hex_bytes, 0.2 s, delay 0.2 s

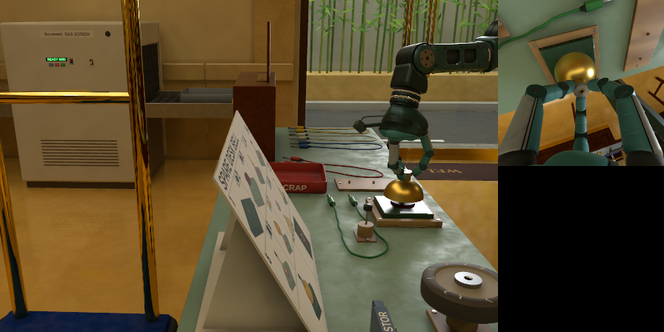R 351 333 1044, 20 96 19, 67 -28 69, 23, tips 0 -19 152, 18 10 152, -16 9 152. Base. Camera 1323, 0 29 96, 100 0 0

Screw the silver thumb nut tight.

7FF7FB80580480B7C5D1A8007E98038198147F97F6813803800800800
